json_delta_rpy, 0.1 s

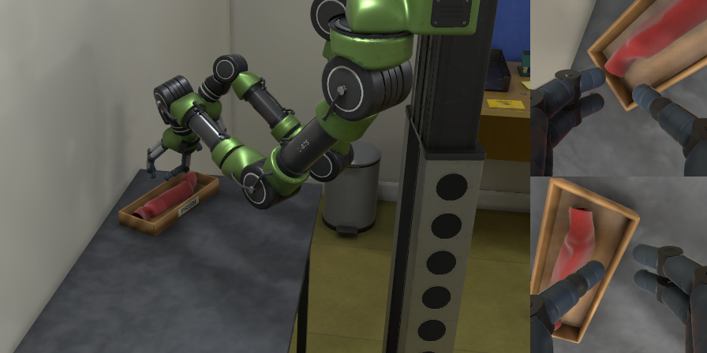R 421 -389 148, 0 1 -100, -100 5 0, 22, tips 0 -20 146, 12 19 146, -12 19 146. L 523 -227 150, 49 -8 -87, -86 -23 -46, 22, tips 0 20 146, 12 -19 147, -12 -19 147. Base. Camera 256 1416 1025, 0 -88 -47, -100 0 0

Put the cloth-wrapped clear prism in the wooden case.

{"done": true}
